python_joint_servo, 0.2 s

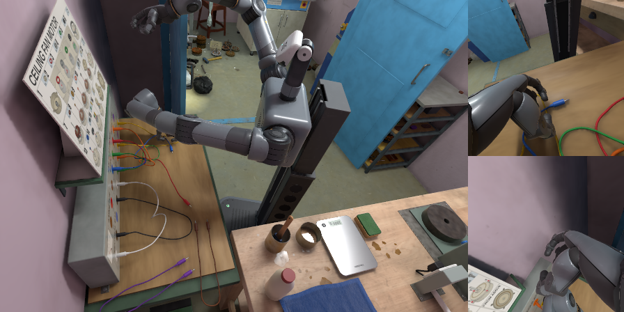R joints 132 74 -99 89 -83 61 -62, 629 -93 505, 49 66 -57, 67 -71 -24, 18, tips 17 23 107, 26 70 109, 6 44 75, -13 40 66. L joints 89 15 -104 42 -48 93 74, 516 -20 44, 1 37 -93, 85 48 21, 15, tips 17 -24 107, 26 -68 109, 6 -44 75, -13 -40 66. Torso joints 645. Base. Camera 258 825 951, -5 -67 -74, -98 -9 16
right.servo_j([2.298, 1.288, -1.720, 1.560, -1.455, 1.072, -1.089])
right.gripper.move(0.018)
right.move_thumb(0.017, 0.023, 0.107)
right.move_index(0.026, 0.070, 0.109)
right.move_middle(0.006, 0.044, 0.075)
right.move_ring(-0.013, 0.040, 0.066)
left.servo_j([1.559, 0.255, -1.818, 0.726, -0.838, 1.620, 1.293])
left.gripper.move(0.015)
left.move_thumb(0.017, -0.024, 0.107)
left.move_index(0.026, -0.068, 0.109)
left.move_middle(0.006, -0.044, 0.075)
left.move_ring(-0.013, -0.040, 0.066)
torso.move(0.645)
base.move(0.000, 0.000, 0.000)

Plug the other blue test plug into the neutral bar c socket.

right.servo_j([2.297, 1.289, -1.720, 1.561, -1.455, 1.071, -1.090])
right.move_thumb(0.018, 0.023, 0.108)
right.move_ring(-0.013, 0.040, 0.067)
left.servo_j([1.528, 0.278, -1.819, 0.782, -0.846, 1.560, 1.345])
left.gripper.move(0.010)
left.move_thumb(0.017, -0.027, 0.107)
left.move_index(0.026, -0.063, 0.109)
